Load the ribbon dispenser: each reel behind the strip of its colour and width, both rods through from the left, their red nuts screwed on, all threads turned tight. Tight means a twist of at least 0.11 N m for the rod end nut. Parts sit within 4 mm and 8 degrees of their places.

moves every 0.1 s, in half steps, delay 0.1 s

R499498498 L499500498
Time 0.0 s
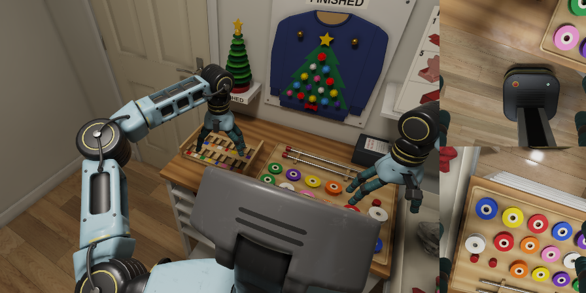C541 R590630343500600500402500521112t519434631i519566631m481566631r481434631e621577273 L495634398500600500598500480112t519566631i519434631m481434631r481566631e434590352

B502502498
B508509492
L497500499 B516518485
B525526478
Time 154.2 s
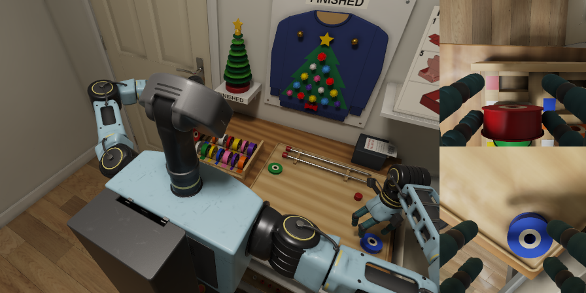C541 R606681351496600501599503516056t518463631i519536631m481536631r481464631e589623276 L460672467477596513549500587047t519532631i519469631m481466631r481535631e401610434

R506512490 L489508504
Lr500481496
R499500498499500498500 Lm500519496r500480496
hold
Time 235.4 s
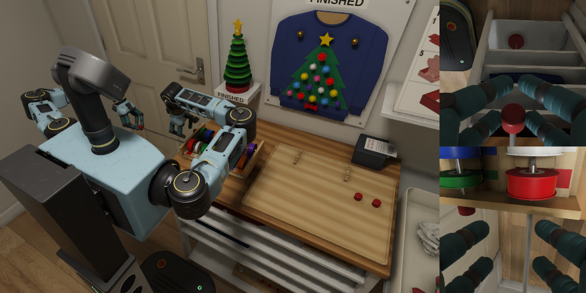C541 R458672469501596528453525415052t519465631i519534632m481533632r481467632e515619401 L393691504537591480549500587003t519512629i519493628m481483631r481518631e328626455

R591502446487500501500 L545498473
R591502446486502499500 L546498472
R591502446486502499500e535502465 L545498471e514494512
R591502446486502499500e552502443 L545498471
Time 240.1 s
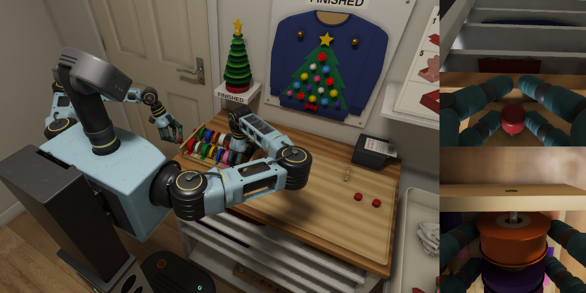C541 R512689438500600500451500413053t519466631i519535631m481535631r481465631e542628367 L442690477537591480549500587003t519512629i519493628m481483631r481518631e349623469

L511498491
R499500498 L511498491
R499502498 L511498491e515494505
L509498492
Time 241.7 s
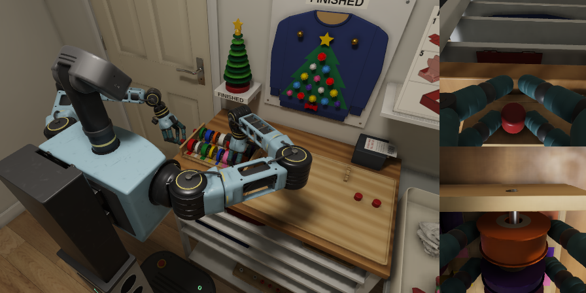C541 R512689438500600500451500413053t519466631i519535631m481535631r481465631e542627367 L446690475537591480549500587003t519512629i519493628m481483631r481518631e352623470

hold
R500500500 L497498499
R501500502500498500500 L494498501
L492498502
hold
L497498499
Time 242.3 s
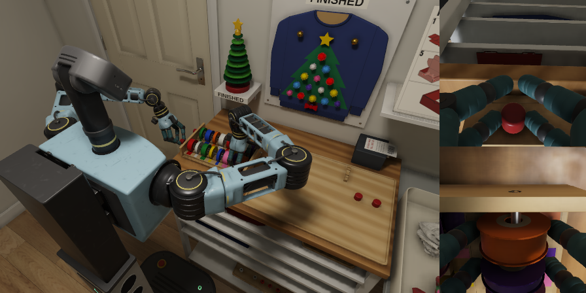C541 R513689438500600500452500412053t519466631i519535631m481535631r481465631e542627368 L445690475537591480549500587003t519512629i519493628m481483631r481518631e352623470

R499500498 L502498496
L506498494
L508498493
R499498498
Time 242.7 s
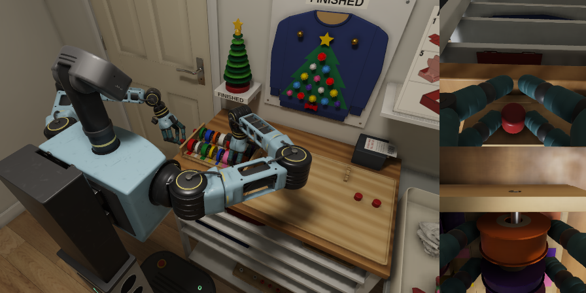C541 R513689438500600500452500412053t519466631i519535631m481535631r481466631e542627368 L446690475537591480549500587003t519512629i519493628m481483631r481518631e352623470

L504498495
R499496498
hold
R499496498
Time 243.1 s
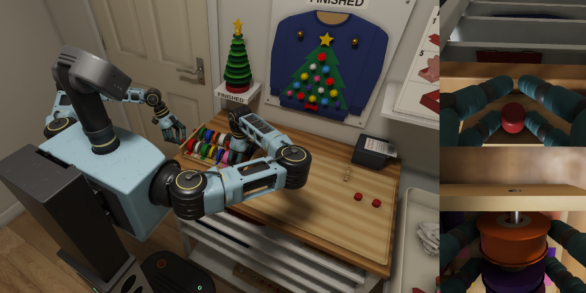C541 R513689438500600500452500412053t519466631i519535631m481535631r481466631e542627368 L446690474537591480549500587003t519512629i519493628m481483631r481518631e353623470

R499496498
L501498497
R499500498
L502498496
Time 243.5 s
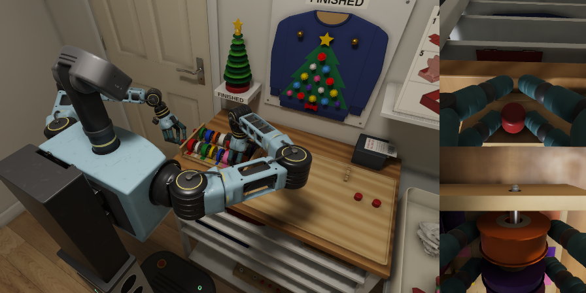C541 R513689438500600500452500412053t519466631i519535631m481535631r481466631e542627368 L447690474537591480549500587003t519512629i519493628m481483631r481518631e353623470

L504498495
L506498494
R499500498 L506498494
L506498494
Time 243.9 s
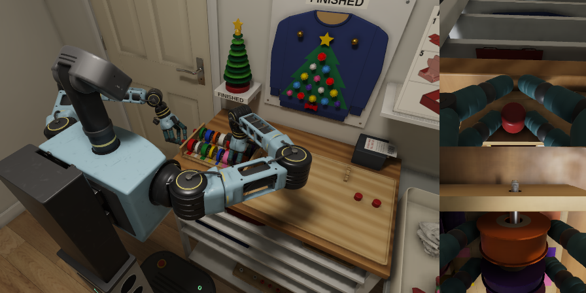C541 R513689438500600500452500412053t519466631i519535631m481535631r481466631e542627368 L447690474537591480549500587003t519512629i519493628m481483631r481518631e354623471

L504498495
L502498496
hold
hold
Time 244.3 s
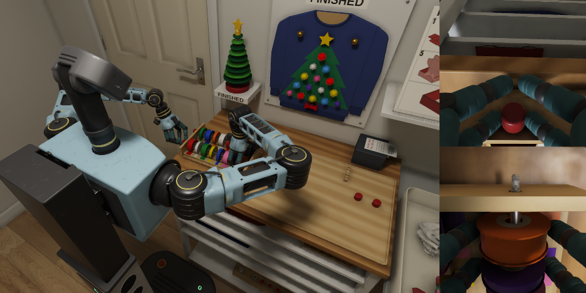C541 R513689438500600500452500412053t519466631i519535631m481535631r481466631e542627368 L448690473537591480549500587003t519512629i519493628m481483631r481518631e354623471

Lt500502501i500498501m500507498r500493498
R498500497 Lt500511502i500487503m500496500r500503500
Lt500524503i500472504m500481501r500518501
Lt500528501i500467502m500475500r500524500
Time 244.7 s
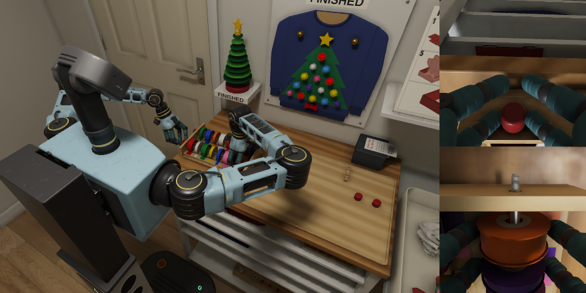C541 R513689438500600500452500412053t519466631i519535631m481535631r481465631e542627368 L448690473537591480549500587025t519523631i519482630m481479631r481522631e354623471

Lm500478500r500521500
L499500498
Li500494500
hold
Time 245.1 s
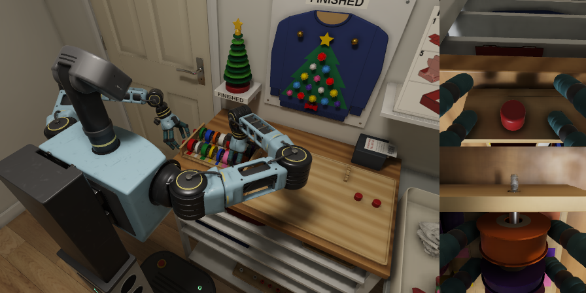C541 R513689438500600500452500412053t519466631i519535631m481535631r481465631e542627367 L448690473537591480549500587068t519542631i519458631m481458631r481542631e354623471

Rt500505499i500492499m500492499r500508499
R498500497t500501500i500499500m500499500r500501500
Rt500498500i500502500m500502500r500498500
Rt500496500i500504500m500504500r500496500
Rt500494500i500506500m500506500r500494500
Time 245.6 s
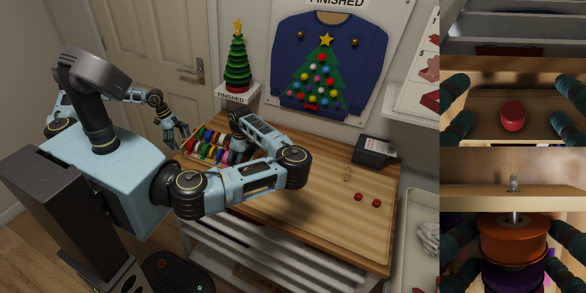C541 R513689438500600500452500412057t519464631i519538631m481537631r481463631e542627367 L448690473537591480549500587070t519543631i519457631m481457631r481543631e354623471

Rt500494500i500505500m500505500
Rt500497500i500502500m500503500r500497500
hold
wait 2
R499492498 L497492499
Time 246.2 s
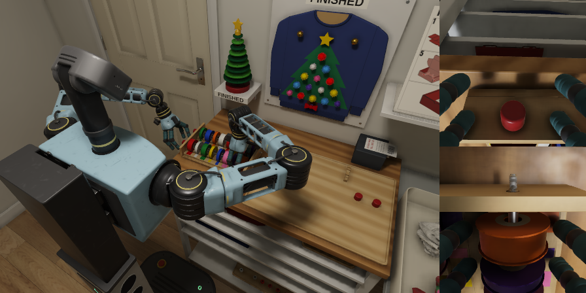C541 R512690438500600500452500412066t519459631i519541631m481541631r481459631e542627367 L448690473537591480549500587070t519543631i519457631m481457631r481543631e354623471

R499470498 L490474503
R499446498499500498500 L484460508502506499500
R501426497498498492500 L482456509506520499500
R512418493495496484500 L484462508511542498500t500490500i500509500m500509500r500491500
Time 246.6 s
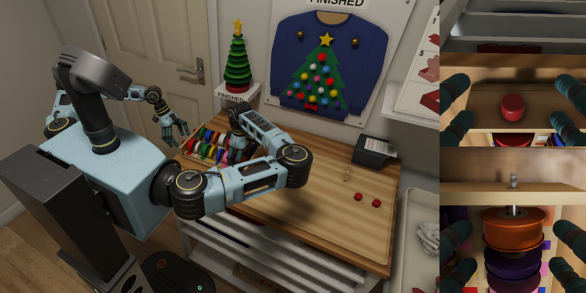C541 R513684438501600500452500412066t519459631i519541631m481541631r481459631e542626367 L447686474537591480550499587070t519543631i519457631m481457631r481543631e353622470

R538422482492492475500 L487470505520568498500t500488500i500512500m500512500r500488500
R569436468488490468500t500510500i500491500m500490500r500510500 L491476505524588497500t500488500i500511500m500512500r500488500
R595462457487490466500t500512500i500488500m500488500r500512500 L492478502527598495500t500495500i500510500m500510500r500494500
R610484451487490466500t500512500i500488500m500488500r500512500 L492480502527602495500t500495500i500505500m500505500r500495500e530486508
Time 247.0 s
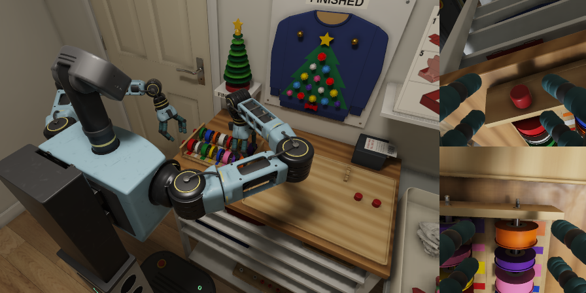C541 R522671434518598495457503410053t519466631i519535631m481535631r481465631e542619366 L444681476528593476584488553046t519530631i519468631m481469631r481531631e355620471

R615498447488490465500t500501500i500498500m500498500r500502500e512492453 L494480501529604494500t500499500i500501500m500501500r500499500e530486508
R619504445488490465500t500505499i500493499m500492499r500508499e511492452 L494482501529606494500t500495499i500506499m500506499r500493499
R619504445489490467500t500501500i500499500m500499500r500501500 L497486499529606494500t500499500i500502500m500502500r500498500
R619504445488490468500t500505499i500493499m500494499r500506499 L497492499531606493500t500496500i500507499m500507499r500493499
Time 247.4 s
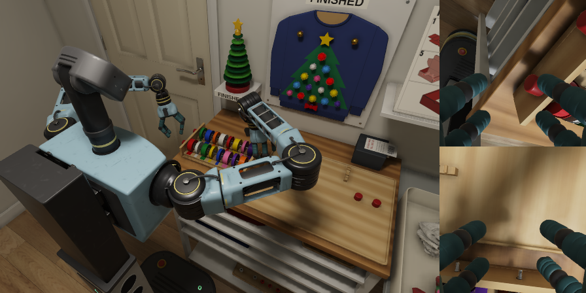C541 R540671426534594491462504408041t519472631i519529631m481528631r481472631e544618359 L443678476518596478598481501038t519527631i519472631m481473631r481528631e358619472

R619504445488490468500t500500501i500499500m500499500r500501500 L501496497531604489500t500501500i500499500m500499500r500500501
R619506445488490465500t500504500i500494499m500494499r500506499 L501498497529604483500t500501500i500499500r500501500
R619506445488490465500t500501500i500499500m500499500r500501500 L500502496525604476500r500502500
R617506446488490465500t500501500m500501501r500499501 L500504496523604472500
